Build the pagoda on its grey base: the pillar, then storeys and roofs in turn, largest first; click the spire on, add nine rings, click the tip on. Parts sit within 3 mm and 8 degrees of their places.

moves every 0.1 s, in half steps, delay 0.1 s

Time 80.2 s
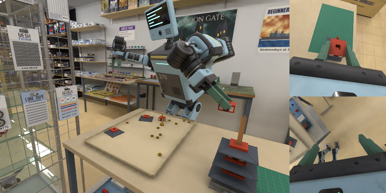C514 R441521555485598489442500581110e444494634 L567532347562564455442500419041e592491423

L537508474
L521516484
L508520494
L504520498
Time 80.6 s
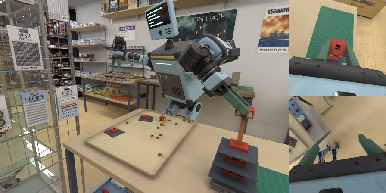C514 R441521555485598489442500581110e444494634 L574535342562564455442500419041e594493422

L500514500
L500504500
hold
hold
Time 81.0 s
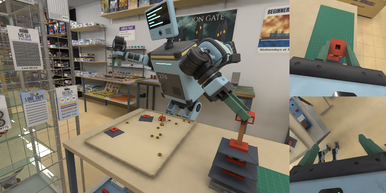C514 R441521555485598489442500581110e444494634 L574537342562564455441500419041e594494422

L500520500
L500544500
L499562502
L499568502500502500500
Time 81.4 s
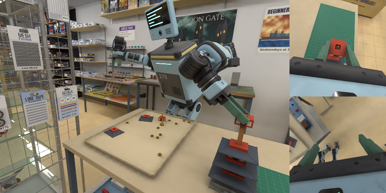C514 R441521555485598489442500581110e444494634 L574543342562564455442500419041e593497422

L499556502
L500540500e497528495
L499528502500500500500e501524498
L502522501
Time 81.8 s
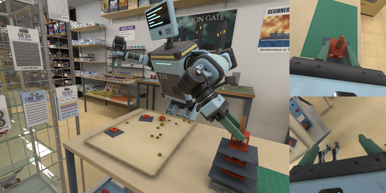C514 R441522555485598489442500581110e444494634 L574555343562564455441500419041e593503421

L500510500
L500504500
hold
hold
L500502500500500500511
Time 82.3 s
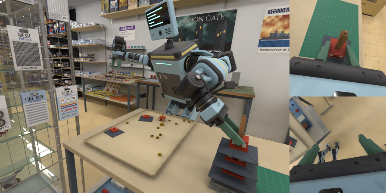C514 R441521555485598489442500581110e444494634 L574557343562564455441500419041e593504421

hold
hold
hold
L491490505
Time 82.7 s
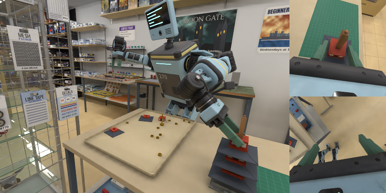C514 R441521555485598489442500581110e444494634 L574557343562564455441500419052e593504421

L476476517
L459462534
L447456549500498500500
L440468570500494500500
